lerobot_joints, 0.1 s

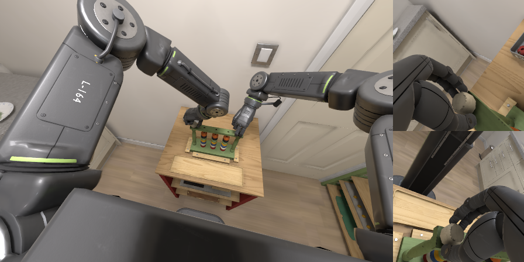R joints 102 20 -128 72 148 -81 -124, 486 -103 1008, 0 0 -100, -91 42 0, 26, tips 12 19 105, 20 58 106, 5 58 106, -9 34 55, -18 33 50. L joints 115 5 -136 100 95 -80 156, 487 103 1008, 0 0 -100, -29 -96 0, 28, tips 12 -19 105, 20 -58 106, 6 -60 105, -8 -34 56, -18 -33 49. Torso joints 807. Base. Head 12 54. Camera 127 15 1467, 57 12 -81, 21 -98 0
{"right_j1.pos": 101.8, "right_j2.pos": 19.6, "right_j3.pos": -127.9, "right_j4.pos": 71.9, "right_j5.pos": 147.7, "right_j6.pos": -80.7, "right_j7.pos": -123.9, "right_grip.pos": 32, "right_thumb_x.pos": 12.5, "right_thumb_y.pos": 19.2, "right_thumb_z.pos": 104.6, "right_index_x.pos": 20.0, "right_index_y.pos": 57.6, "right_index_z.pos": 105.9, "right_middle_x.pos": 5.1, "right_middle_y.pos": 58.4, "right_middle_z.pos": 105.6, "right_ring_x.pos": -8.7, "right_ring_y.pos": 34.1, "right_ring_z.pos": 55.1, "right_little_x.pos": -18.3, "right_little_y.pos": 32.6, "right_little_z.pos": 50.3, "left_j1.pos": 114.9, "left_j2.pos": 5.3, "left_j3.pos": -135.8, "left_j4.pos": 100.0, "left_j5.pos": 95.2, "left_j6.pos": -79.7, "left_j7.pos": 156.4, "left_grip.pos": 35, "left_thumb_x.pos": 12.4, "left_thumb_y.pos": -18.6, "left_thumb_z.pos": 104.6, "left_index_x.pos": 20.1, "left_index_y.pos": -58.5, "left_index_z.pos": 105.7, "left_middle_x.pos": 5.6, "left_middle_y.pos": -59.6, "left_middle_z.pos": 105.0, "left_ring_x.pos": -8.5, "left_ring_y.pos": -33.9, "left_ring_z.pos": 55.5, "left_little_x.pos": -18.2, "left_little_y.pos": -33.1, "left_little_z.pos": 49.5, "t1.pos": 806.8, "forward.pos": 0.0, "left.pos": 0.0, "turn_left.pos": 0.0, "pan.pos": 12.0, "tilt.pos": 54.1}

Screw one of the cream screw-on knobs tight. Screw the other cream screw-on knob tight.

{"right_j1.pos": 101.8, "right_j2.pos": 19.6, "right_j3.pos": -127.8, "right_j4.pos": 71.7, "right_j5.pos": 147.7, "right_j6.pos": -80.8, "right_j7.pos": -123.9, "right_grip.pos": 11, "right_thumb_x.pos": 12.5, "right_thumb_y.pos": 24.2, "right_thumb_z.pos": 104.6, "right_index_x.pos": 20.0, "right_index_y.pos": 54.5, "right_index_z.pos": 105.9, "right_middle_x.pos": 5.1, "right_middle_y.pos": 55.1, "right_middle_z.pos": 105.6, "right_ring_x.pos": -8.8, "right_ring_y.pos": 34.3, "right_ring_z.pos": 55.1, "right_little_x.pos": -18.1, "right_little_y.pos": 32.5, "right_little_z.pos": 50.3, "left_j1.pos": 114.9, "left_j2.pos": 5.3, "left_j3.pos": -135.8, "left_j4.pos": 100.0, "left_j5.pos": 95.2, "left_j6.pos": -79.7, "left_j7.pos": 156.4, "left_grip.pos": 11, "left_thumb_x.pos": 12.4, "left_thumb_y.pos": -23.6, "left_thumb_z.pos": 104.6, "left_index_x.pos": 20.1, "left_index_y.pos": -56.4, "left_index_z.pos": 105.7, "left_middle_x.pos": 5.6, "left_middle_y.pos": -54.6, "left_middle_z.pos": 105.0, "left_ring_x.pos": -8.5, "left_ring_y.pos": -33.9, "left_ring_z.pos": 55.6, "left_little_x.pos": -18.4, "left_little_y.pos": -33.2, "left_little_z.pos": 48.9, "t1.pos": 806.8, "forward.pos": 0.0, "left.pos": 0.1, "turn_left.pos": 0.0, "pan.pos": 12.0, "tilt.pos": 54.1}
